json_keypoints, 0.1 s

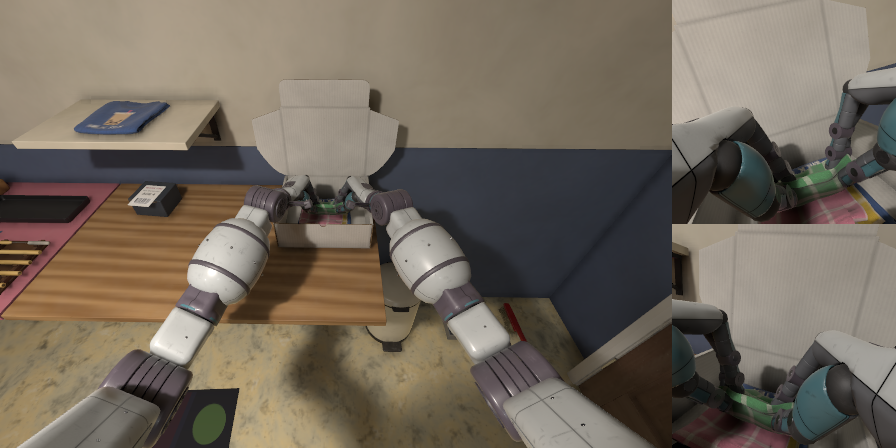R 924 -14 879, 30 48 -83, 94 2 35, 0, tips 21 45 154, 30 63 155, 6 63 154. L 926 72 880, 32 -36 -87, -94 1 -35, 0, tips 21 -44 154, 29 -64 155, 6 -64 154. Base. Head 0 43. Camera 165 0 1504, 73 0 -68, 0 -100 0
{"right": {"points": [888.2, -71.4, 978.2, 914.8, -14.2, 875.7, 933.5, -13.8, 882.7], "thumb": [21.0, 44.7, 154.0], "index": [30.2, 62.9, 154.9], "middle": [6.3, 63.5, 154.5]}, "left": {"points": [886.6, 115.2, 985.4, 916.2, 72.0, 876.9, 935.0, 71.8, 884.0], "thumb": [21.4, -44.4, 153.9], "index": [29.4, -64.0, 155.2], "middle": [5.9, -64.4, 154.1]}, "base": [0.0, 0.0, 0.000], "head": [-0.001, 0.752]}

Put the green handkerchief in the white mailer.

{"right": {"points": [882.1, -71.4, 970.2, 904.9, -14.2, 866.7, 924.3, -13.8, 873.2], "thumb": [23.2, 63.2, 148.1], "index": [29.1, 50.9, 150.2], "middle": [6.6, 58.3, 152.0]}, "left": {"points": [880.8, 115.2, 979.5, 906.6, 72.1, 870.0, 925.5, 71.8, 876.4], "thumb": [22.9, -61.9, 148.6], "index": [29.0, -51.5, 150.6], "middle": [6.5, -60.2, 152.2]}, "base": [0.0, -0.1, 0.000], "head": [-0.003, 0.752]}
